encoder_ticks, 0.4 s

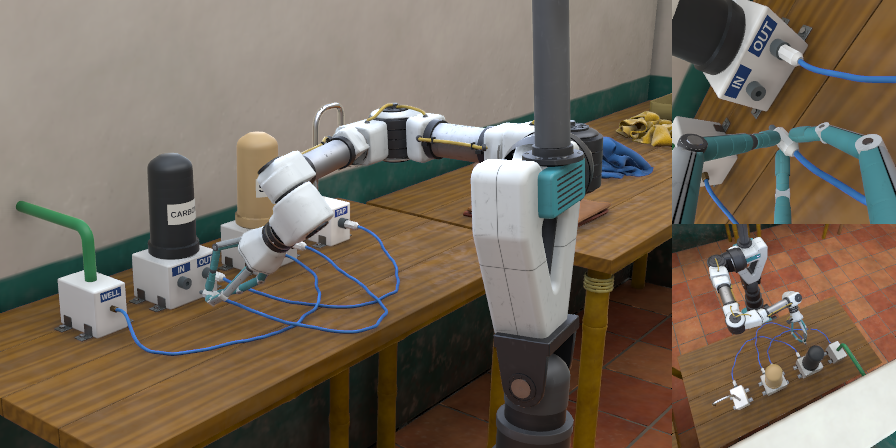R joints 93 16 -93 109 -141 93 96, 614 59 59, 74 -5 -67, -67 4 -74, 12, tips 0 -11 197, 12 5 198, -12 5 198. Torso joints 289. Camera -509 1387 758, 51 -80 -31, -84 -54 0
3103,2231,995,3283,446,3107,3136,12,0,-11,197,12,5,198,-12,5,198,289

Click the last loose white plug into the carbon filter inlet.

3099,2242,997,3235,439,3092,3124,13,0,3,192,-17,-7,185,16,-6,185,289
